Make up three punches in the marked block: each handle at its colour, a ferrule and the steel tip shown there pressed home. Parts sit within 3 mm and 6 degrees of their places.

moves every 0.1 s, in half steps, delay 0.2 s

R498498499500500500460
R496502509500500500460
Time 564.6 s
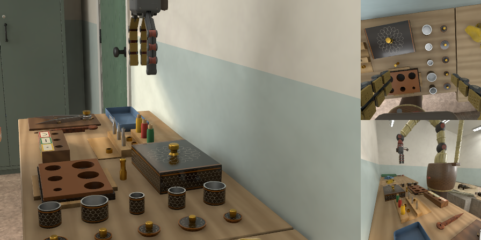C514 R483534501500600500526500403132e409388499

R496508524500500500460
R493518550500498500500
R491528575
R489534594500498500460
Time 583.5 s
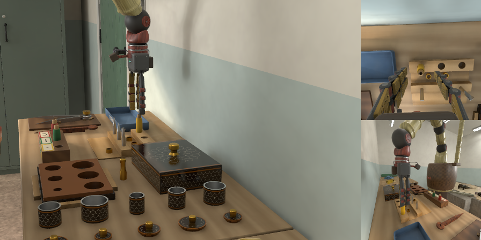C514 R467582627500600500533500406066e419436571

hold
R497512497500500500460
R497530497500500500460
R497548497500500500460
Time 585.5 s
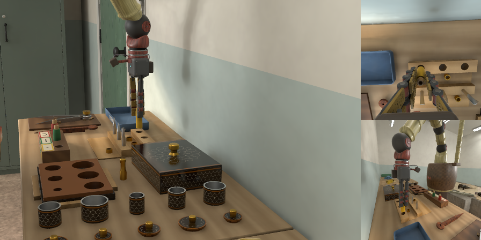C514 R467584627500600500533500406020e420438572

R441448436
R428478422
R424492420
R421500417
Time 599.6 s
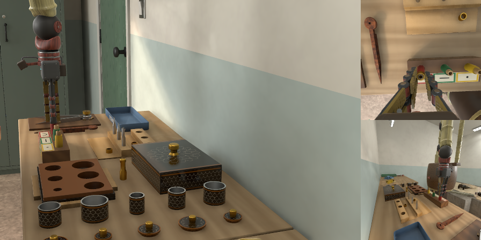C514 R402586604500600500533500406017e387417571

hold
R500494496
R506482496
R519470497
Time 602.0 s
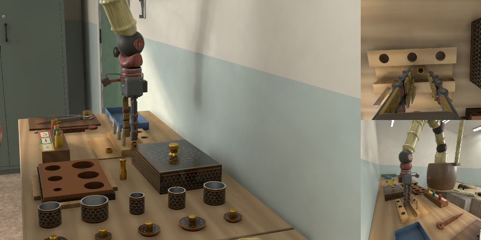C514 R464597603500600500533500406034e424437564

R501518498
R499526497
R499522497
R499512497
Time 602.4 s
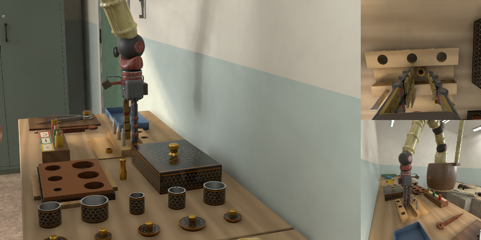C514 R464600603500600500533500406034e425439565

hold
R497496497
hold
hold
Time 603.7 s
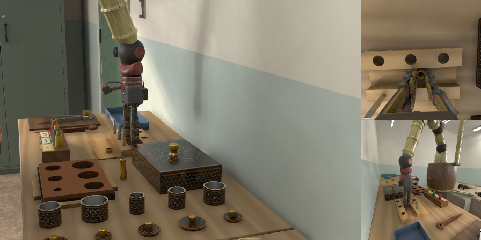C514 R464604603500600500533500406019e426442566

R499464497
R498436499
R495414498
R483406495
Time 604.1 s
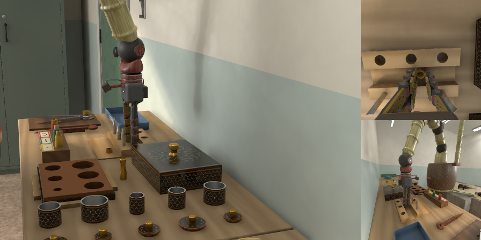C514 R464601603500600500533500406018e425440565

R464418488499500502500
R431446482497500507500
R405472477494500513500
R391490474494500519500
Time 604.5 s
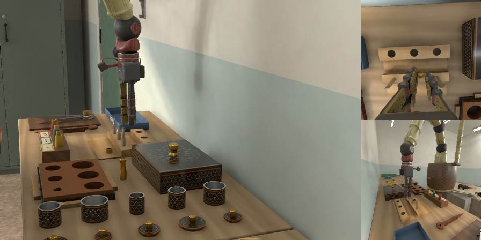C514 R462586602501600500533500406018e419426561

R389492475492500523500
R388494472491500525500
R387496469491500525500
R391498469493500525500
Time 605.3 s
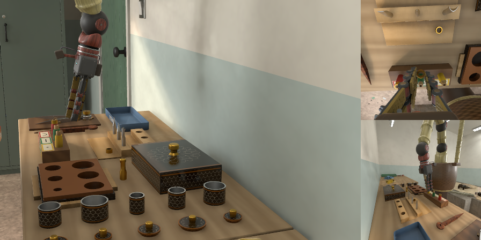C514 R420580592474596491533500406018e408418562

R491498496
hold
hold
hold
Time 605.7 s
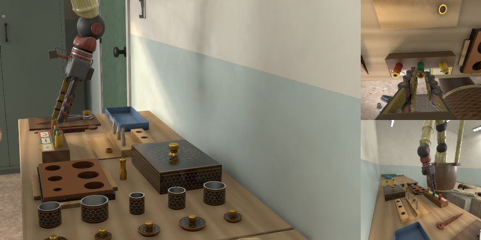C514 R413581590466593488533500406018e408420563

R491504496
R483510495
R481508494
R487502494
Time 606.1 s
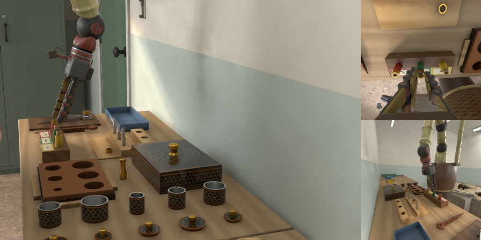C514 R412581589466593488533500406018e408420564

R492498494501500498500
R492500494502500495500
R492498494506500487500
R491498496506500481500
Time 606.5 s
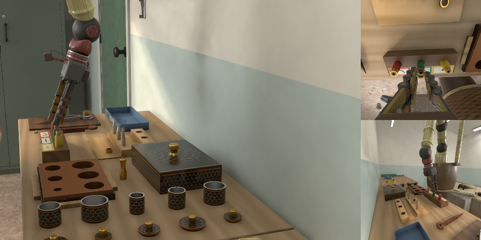C514 R409583589467594488533500406018e407420564

R493496497508500477500
R493498497508500477500
R494502495508500477500
R495504496508500477500
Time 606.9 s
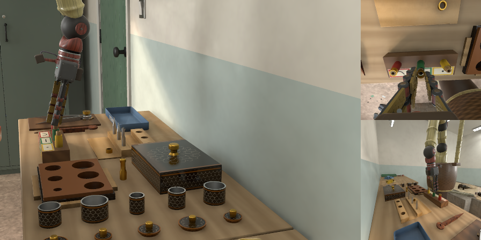C514 R408583588478597492533500406018e402417563

R497504497507500479500
R499504497506500481500
R499504497504500486500
R499504497504500491500
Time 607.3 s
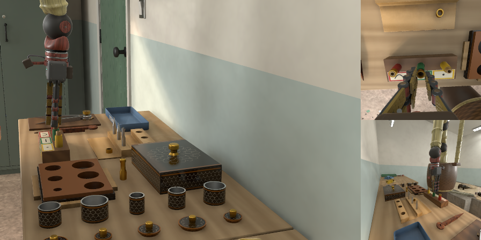C514 R407584588493600497533499406018e396414563

hold
R499498497
hold
hold
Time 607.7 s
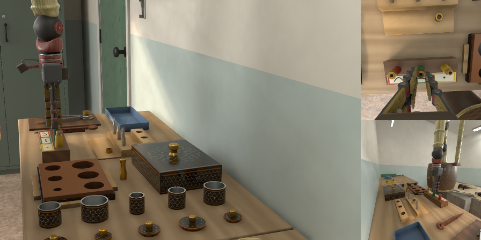C514 R407586588500600500533500406018e394414565

hold
R497510497
R496524494
R494528493
R494530493
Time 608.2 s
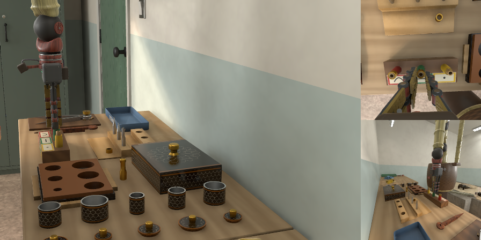C514 R407585588500600500533500406018e394414565

R494530493
R494530493
R494532493
hold
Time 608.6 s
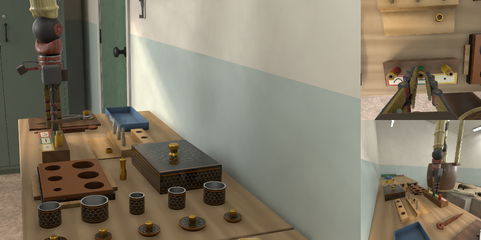C514 R408587588501600501533500406018e394416566

R494520493
R495508496
R497496497
R497488497
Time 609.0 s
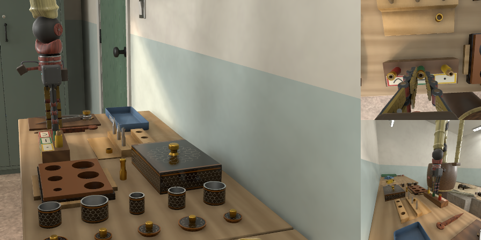C514 R408587588501600500533500405018e394416566

R497486497
hold
hold
hold
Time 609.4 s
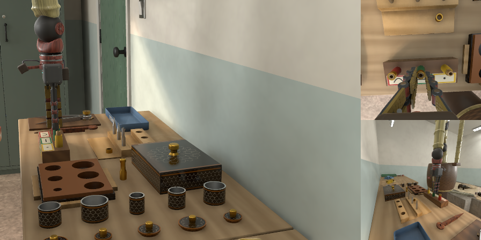C514 R408586588500600499533499406018e394414565

hold
R499504497500500500516
R499508497
hold
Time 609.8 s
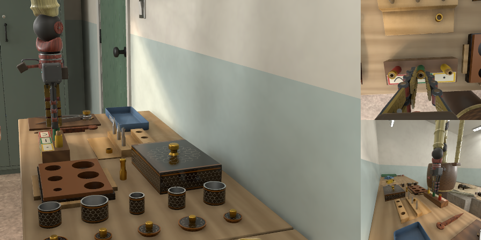C514 R407585588500600500533500406018e394414565

hold
hold
R499494497
R503482497
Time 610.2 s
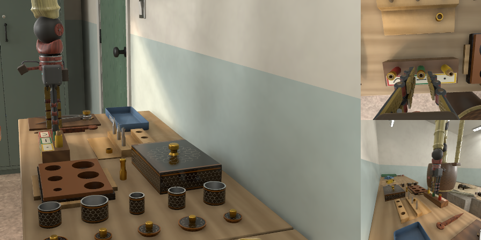C514 R408587588500600500533500406032e394415565

R512472497
R539474496
R567486493
R590506494
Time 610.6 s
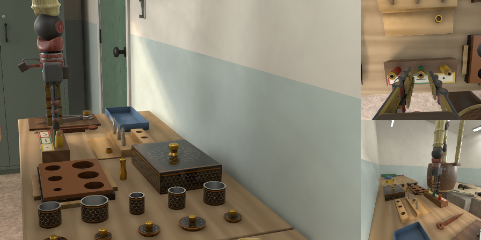C514 R409584588500600500533500406034e394413564

R596522495
R595538494
R591542492
R585544492
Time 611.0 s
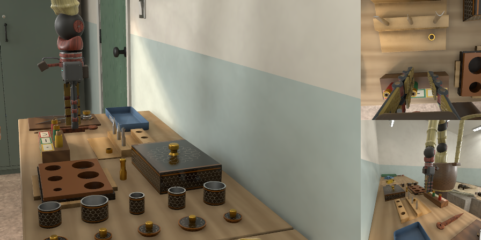C514 R425585587500600500533500406034e404416560

R579540494
R560532494
R539520496
R517508497
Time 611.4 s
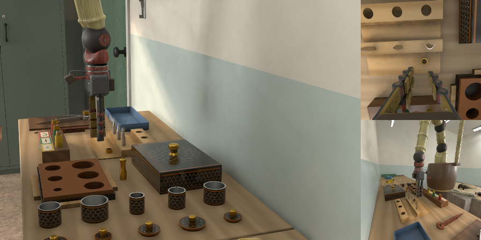C514 R441593586499600500533500406034e417426560

hold
hold
hold
hold
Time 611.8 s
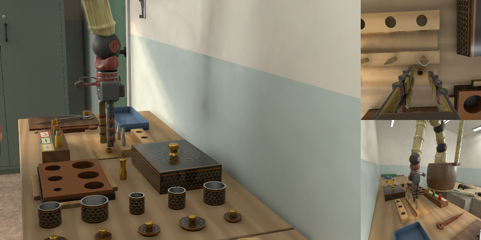C514 R448598586500600500533500406034e421429560

R501508498
R500518500
R498524499
R498520499
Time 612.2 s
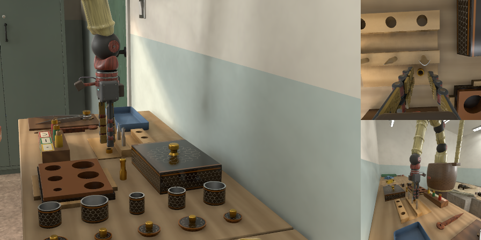C514 R448598586500600500533500406034e421430560

R495512496
hold
R499496497
hold
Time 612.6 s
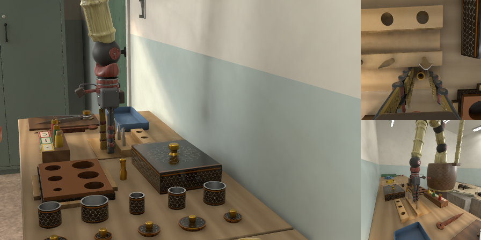C514 R448603586500600500533500406034e422434561

hold
R499500497500500500466
hold
R498500499
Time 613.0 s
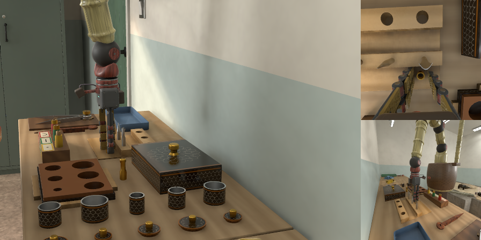C514 R448603586500600500533500406034e422434561

hold
Re512502508
hold
hold
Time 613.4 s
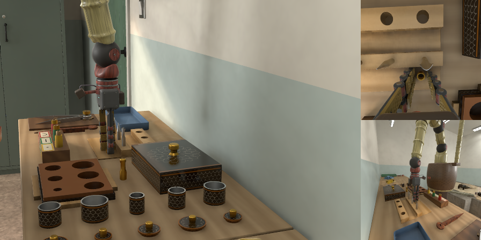C514 R448603586500600500533500406026e422434561

R499494497
R499480497
R495460496
R479436488
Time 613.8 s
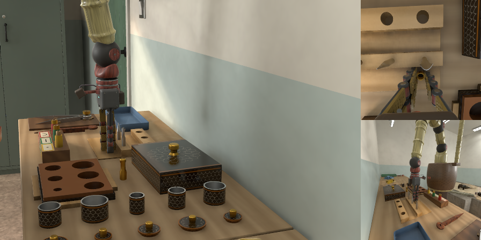C514 R448603586500600500533500406018e423434562

R458420477501500503500
R433420464496500514500
R416430458490500526500
R406450456487500534500
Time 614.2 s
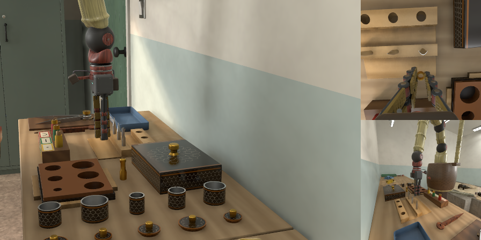C514 R444593584500600500533500406017e418424558

R406466460488500536500
R421482467488500536500
R444490477489500535500
R471496487492500523500
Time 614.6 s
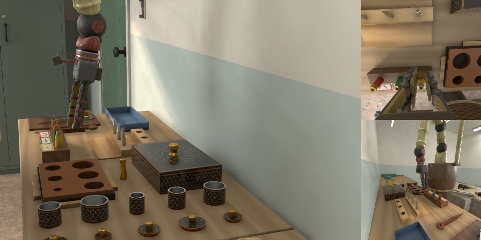C514 R425581575478597492533500406017e413415554

hold
hold
hold
hold
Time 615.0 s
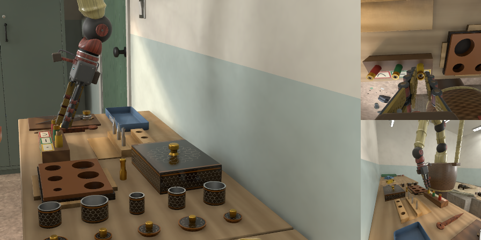C514 R420581573466593488533500406017e416417555

hold
R491504496
R483510495
R481510494
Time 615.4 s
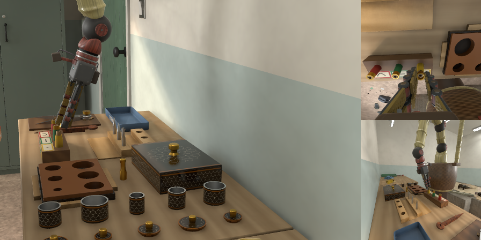C514 R419581573466593488533500406017e416417555

R487504494
R490500493501500498500
R492498494502500495500
R492498494504500486500
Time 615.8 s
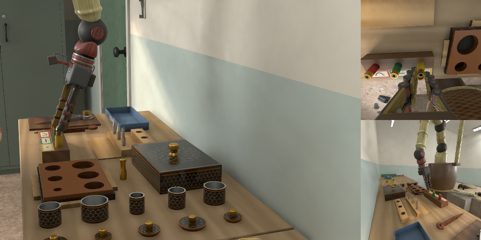C514 R417583573466593488533500406017e415418556

R493496497506500481500
R491496496508500477500
R493498497508500477500
R494500495508500477500
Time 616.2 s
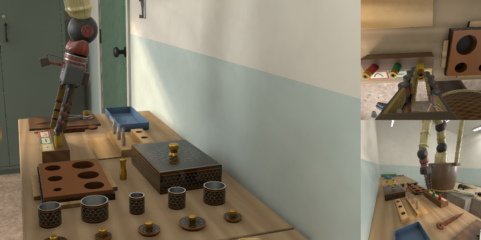C514 R415583572474596490533499406017e411416556

R495502496508500477500
R497504497507500479500
R499504497505500483500
R501502498506500487500
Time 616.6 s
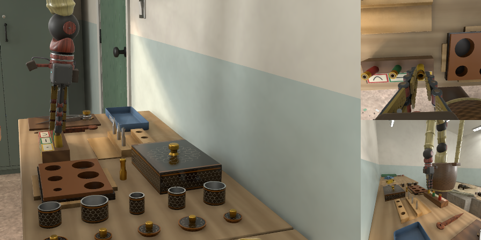C514 R414584572490599496533499406017e405412556

R499502497504500491500
hold
R498498499
hold
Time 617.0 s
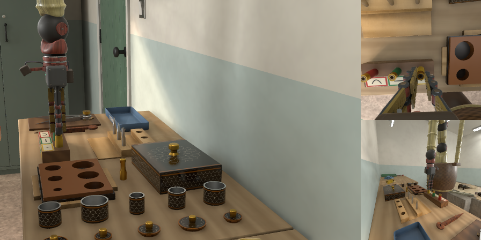C514 R415585572500600500533500406017e403412557

hold
hold
R496512494e511514514
R496524494
R494526493
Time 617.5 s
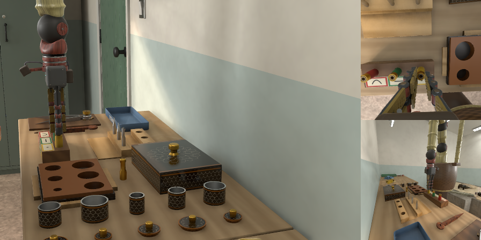C514 R415585572500600500533500406017e403412558

R494530493
R494532493
R494530493
R494532493
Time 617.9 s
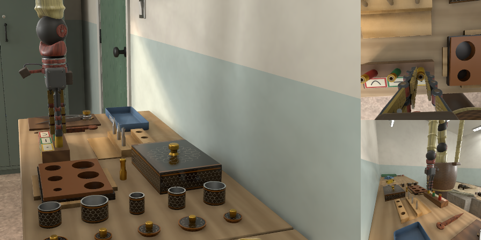C514 R414586572501600500533500405017e404414559

R494530493
R496520494
R497506497
R497496497
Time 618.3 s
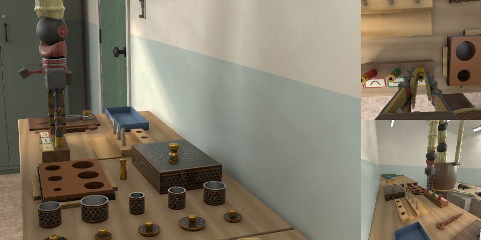C514 R414587572501600500533500406017e404414559

R497486497
R497484497
hold
hold
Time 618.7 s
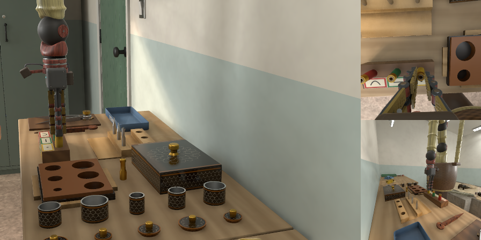C514 R415586572500600499533499406017e403413558

hold
hold
R499504497500500500510
R499508497
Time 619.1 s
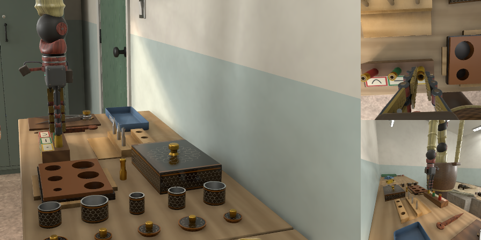C514 R414585572500600500533500406017e403412558

R499506497
hold
hold
R499494497
